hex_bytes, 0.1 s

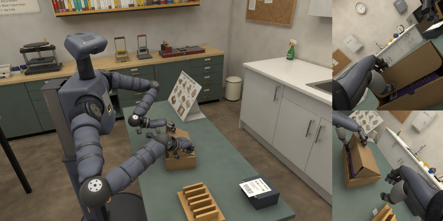R 33 685 827, 12 98 17, 61 -21 76, 36, tips 15 21 125, 21 72 125, 4 72 125, -12 73 122, -27 74 109. L -26 727 1062, 55 84 5, -83 55 -7, 47, tips 15 -16 125, 21 -77 125, 4 -78 125, -12 -76 122, -28 -76 109. Base. Camera 1664, -3 47 88, 100 6 0

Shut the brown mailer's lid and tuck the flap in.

7C07DC7F781F7CE8CAA038008008008008008008008008008008008008008008007FF840814755800801B118008008008008008008008008008007E9800800800800800800800
